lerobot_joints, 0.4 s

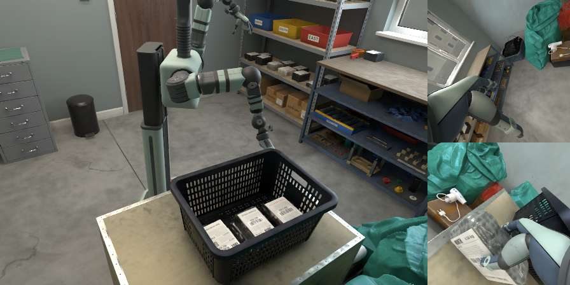R joints 105 -7 29 94 60 6 63, 499 -166 87, 1 -1 -100, 56 -83 1, 59, tips 13 7 105, 17 81 107, 3 76 105, -10 76 102. L joints 170 -5 -83 100 -79 -41 -7, 323 433 559, 0 0 -100, -100 0 0, 81, tips 13 10 103, 18 -89 104, 3 -89 105, -11 -90 102. Torso joints 685. Base. Camera 284 -1326 927, -5 84 -55, 100 8 4
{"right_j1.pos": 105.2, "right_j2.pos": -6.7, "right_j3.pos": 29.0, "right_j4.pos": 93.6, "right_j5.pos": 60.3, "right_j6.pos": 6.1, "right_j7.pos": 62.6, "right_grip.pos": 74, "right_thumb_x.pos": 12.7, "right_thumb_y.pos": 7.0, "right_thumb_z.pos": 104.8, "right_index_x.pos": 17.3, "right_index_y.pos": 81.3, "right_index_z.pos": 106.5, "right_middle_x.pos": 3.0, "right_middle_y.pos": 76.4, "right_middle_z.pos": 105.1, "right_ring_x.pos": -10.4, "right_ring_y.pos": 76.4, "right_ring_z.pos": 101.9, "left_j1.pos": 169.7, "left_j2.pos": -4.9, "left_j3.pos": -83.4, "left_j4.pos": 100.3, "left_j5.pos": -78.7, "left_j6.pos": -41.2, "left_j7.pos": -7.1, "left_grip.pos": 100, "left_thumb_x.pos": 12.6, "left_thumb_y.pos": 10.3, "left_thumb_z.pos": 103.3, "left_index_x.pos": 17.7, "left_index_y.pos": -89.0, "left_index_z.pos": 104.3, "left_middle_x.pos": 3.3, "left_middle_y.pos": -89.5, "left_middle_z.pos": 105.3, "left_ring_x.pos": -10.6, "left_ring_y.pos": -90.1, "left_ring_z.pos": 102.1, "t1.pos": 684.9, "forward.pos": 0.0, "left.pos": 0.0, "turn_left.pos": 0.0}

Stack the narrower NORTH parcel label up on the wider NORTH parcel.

{"right_j1.pos": 117.6, "right_j2.pos": 1.9, "right_j3.pos": 35.0, "right_j4.pos": 104.6, "right_j5.pos": 59.6, "right_j6.pos": 2.4, "right_j7.pos": 67.4, "right_grip.pos": 53, "right_thumb_x.pos": 14.8, "right_thumb_y.pos": 37.3, "right_thumb_z.pos": 98.5, "right_index_x.pos": 17.5, "right_index_y.pos": 69.3, "right_index_z.pos": 107.8, "right_middle_x.pos": 3.2, "right_middle_y.pos": 68.6, "right_middle_z.pos": 104.1, "right_ring_x.pos": -9.7, "right_ring_y.pos": 72.2, "right_ring_z.pos": 102.0, "left_j1.pos": 169.8, "left_j2.pos": -4.9, "left_j3.pos": -83.6, "left_j4.pos": 100.5, "left_j5.pos": -78.8, "left_j6.pos": -41.3, "left_j7.pos": -7.2, "left_grip.pos": 100, "left_thumb_x.pos": 12.6, "left_thumb_y.pos": 10.3, "left_thumb_z.pos": 103.3, "left_index_x.pos": 17.7, "left_index_y.pos": -89.0, "left_index_z.pos": 104.3, "left_middle_x.pos": 3.3, "left_middle_y.pos": -89.5, "left_middle_z.pos": 105.3, "left_ring_x.pos": -10.6, "left_ring_y.pos": -90.1, "left_ring_z.pos": 102.1, "t1.pos": 684.9, "forward.pos": 0.0, "left.pos": 0.0, "turn_left.pos": 0.0}
